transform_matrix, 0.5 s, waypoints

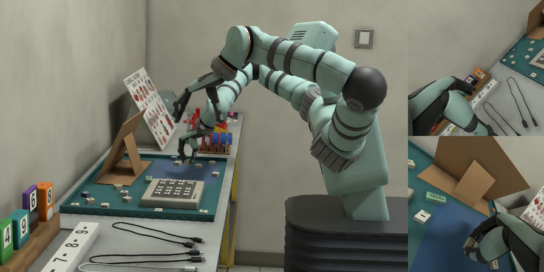R 522 -232 65, 0 0 -100, 84 -54 0, 16, tips 13 25 104, 17 53 105, 3 54 105. L 439 349 317, 0 0 -100, -100 0 0, 81, tips 13 10 103, 18 -89 104, 3 -90 105. Base. Camera 304 1880 616, 8 -97 -22, -100 -9 3
right matrix: 0.538 0.843 0.003 0.522 0.843 -0.538 0.001 -0.232 0.003 0.002 -1.000 0.065; gripper: 0.016; thumb: 0.013 0.025 0.104; index: 0.017 0.053 0.105; middle: 0.003 0.054 0.105
left matrix: 0.001 -1.000 -0.002 0.439 -1.000 -0.001 -0.002 0.349 0.002 0.002 -1.000 0.317; gripper: 0.081; thumb: 0.013 0.010 0.103; index: 0.018 -0.089 0.104; middle: 0.003 -0.090 0.105
base: 0.000 0.000 0.000

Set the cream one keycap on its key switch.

right matrix: 0.240 0.971 0.004 0.523 0.971 -0.240 -0.003 -0.055 -0.002 0.005 -1.000 0.074; gripper: 0.001; thumb: 0.014 0.036 0.101; index: 0.017 0.045 0.103; middle: 0.003 0.050 0.103
left matrix: 0.001 -1.000 -0.002 0.439 -1.000 -0.001 -0.002 0.350 0.002 0.002 -1.000 0.316
